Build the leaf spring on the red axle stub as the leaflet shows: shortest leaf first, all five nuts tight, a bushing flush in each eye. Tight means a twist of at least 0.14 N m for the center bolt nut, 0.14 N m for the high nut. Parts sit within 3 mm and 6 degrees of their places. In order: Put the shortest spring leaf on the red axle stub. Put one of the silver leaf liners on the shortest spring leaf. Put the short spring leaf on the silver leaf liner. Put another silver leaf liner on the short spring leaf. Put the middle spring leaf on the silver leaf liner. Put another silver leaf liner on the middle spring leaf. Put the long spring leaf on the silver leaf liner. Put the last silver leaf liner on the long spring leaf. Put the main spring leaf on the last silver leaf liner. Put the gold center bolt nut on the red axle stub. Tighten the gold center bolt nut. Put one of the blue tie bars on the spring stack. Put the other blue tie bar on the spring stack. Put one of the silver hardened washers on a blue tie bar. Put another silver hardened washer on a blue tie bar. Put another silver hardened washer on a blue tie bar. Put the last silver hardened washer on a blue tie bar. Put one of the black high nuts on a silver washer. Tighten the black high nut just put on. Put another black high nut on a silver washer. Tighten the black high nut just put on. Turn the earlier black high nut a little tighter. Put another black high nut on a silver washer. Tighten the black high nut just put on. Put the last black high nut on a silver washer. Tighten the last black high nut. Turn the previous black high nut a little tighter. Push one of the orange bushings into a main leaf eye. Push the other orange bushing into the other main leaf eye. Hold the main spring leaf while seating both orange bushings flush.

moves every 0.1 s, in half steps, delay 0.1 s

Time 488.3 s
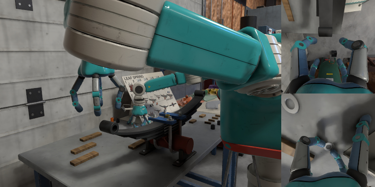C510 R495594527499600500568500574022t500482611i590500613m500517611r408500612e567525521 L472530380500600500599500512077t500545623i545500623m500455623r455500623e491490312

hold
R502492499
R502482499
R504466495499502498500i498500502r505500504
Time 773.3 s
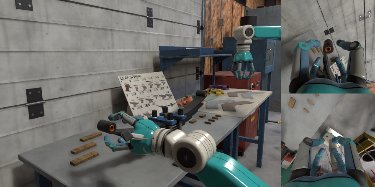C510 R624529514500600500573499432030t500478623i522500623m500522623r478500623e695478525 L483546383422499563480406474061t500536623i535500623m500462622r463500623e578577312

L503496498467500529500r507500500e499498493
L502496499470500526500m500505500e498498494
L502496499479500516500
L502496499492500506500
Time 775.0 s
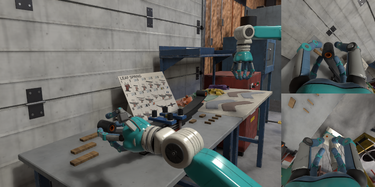C510 R624529514500600499573499432030t500478623i522500623m500522623r478500623e695478525 L477546388422499563500400499047t500530623i530500624m500470623r470500623e573575315

Lt500494500i494500500m500505500r504500500
hold
Lt500494500i494500500m500505500r504500500
Lt500494500i494500500m500505500r504500500
Lt500494500i494500500m500505500r504500501
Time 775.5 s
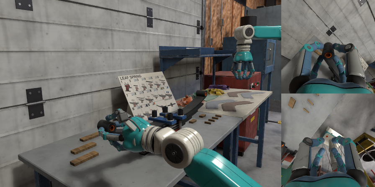C510 R624529514500600499573499432030t500478623i522500623m500522623r478500623e695478525 L477546388422499563500400499036t500524623i524500624m500475623r474500623e573575315

Lt500494500i494500500m500505500r504500501
Lt500499500i494500500m500506500r505500500
Lt500500499i499500499m500501499r506500499
L501498502t500494497i493500496m500507497r507500497
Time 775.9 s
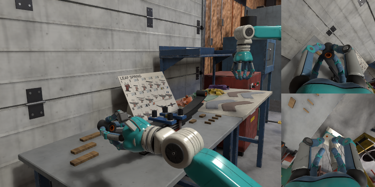C510 R624529514500600499573499432030t500478623i522500623m500522623r478500623e695478525 L477546388422499563500400499030t500521624i520500624m500478624r477500624e573575315

Lt500487494i484500492m500515493r515500493
Lt500485494i481500491m500518492r517500492
Lt500486494i480500491m500518492r518500492
Lt500485493i479500489m500520490r520500490
Lt500483491i476500487m500524488r523500488
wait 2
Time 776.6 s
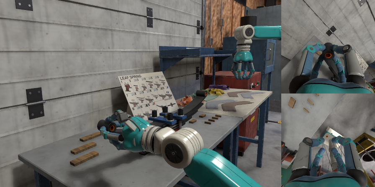C510 R624529514500600500573499432030t500478623i522500623m500522623r478500623e695478525 L477546388422499563501400499027t500519623i518500623m500479623r479500623e573575315

Lm500523488
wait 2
L504498499
L508498497
L509498495
L509498495
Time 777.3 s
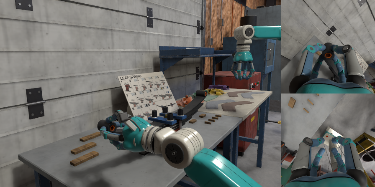C510 R624529514500600499573499432030t500478623i522500623m500522623r478500623e695478525 L477546387422499563501400499027t500519623i518500623m500479623r479500623e573575315

L509498493
L511498491
hold
L511498494
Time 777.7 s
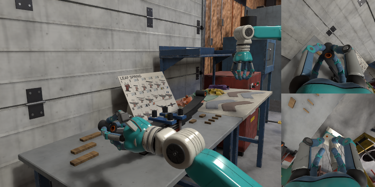C510 R624529515500600499573499432030t500478623i522500623m500522623r478500623e695478525 L478546387422499563501400499027t500519623i518500623m500479623r479500623e573576315

hold
hold
hold
L509498493
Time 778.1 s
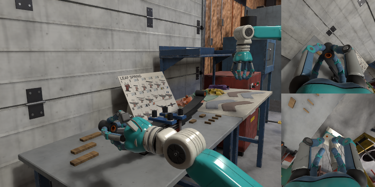C510 R624529514501600499573499432030t500478623i522500623m500522623r478500623e695478525 L478546387422499563501400499027t500519623i518500623m500479623r479500623e574576315

hold
hold
hold
L505498496t500491496i488500494m500512495r512500495
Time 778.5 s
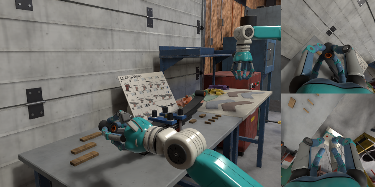C510 R624529514500600499573499432030t500478623i522500623m500522623r478500623e695478525 L478546387422499563501400499027t500519623i518500623m500479623r479500623e574576314

L502498499t500501500i499500500m500501500r501500500
Lt500502500i501500500m500499500r499500500
Lt500502500i502500500m500497500r498500500
L502496499t500503499i503500499m500496499r497500499
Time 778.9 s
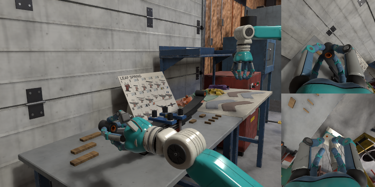C510 R624529514500600499573499432030t500478623i522500623m500522623r478500623e695478525 L478546387422499563500400499030t500521624i520500624m500478624r477500624e574576314

L505496496t500507499i509500499m500492499r492500499
L518494484t500509500i510500500m500493500
L537494469i508500500r495500500
L554488455t500503500
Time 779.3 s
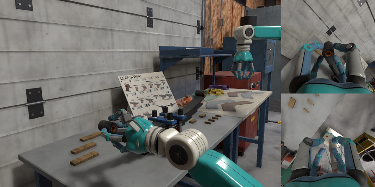C510 R624529514500600499573499432030t500478623i522500623m500522623r478500623e695478525 L480546385422500563500400500043t500528623i527500623m500471623r471500623e575576313

L563480448
L562474449e545500450
L555470457e537496456
L538476470e525496470
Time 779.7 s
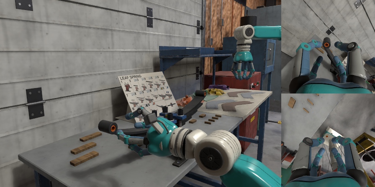C510 R624529514500600499573499432030t500478623i522500623m500522623r478500623e695478525 L493543375422500563500400500048t500531623i531500623m500469623r470500623e585578303

L524484482
L511490491
hold
L500496500
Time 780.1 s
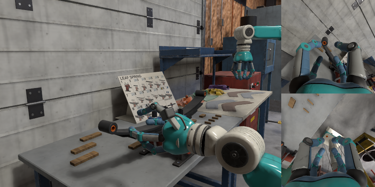C510 R624529514500600499573499432030t500478623i522500623m500522623r478500623e695478525 L499540370422500563500400500048t500531623i531500623m500469623r470500623e590577299

hold
hold
hold
hold
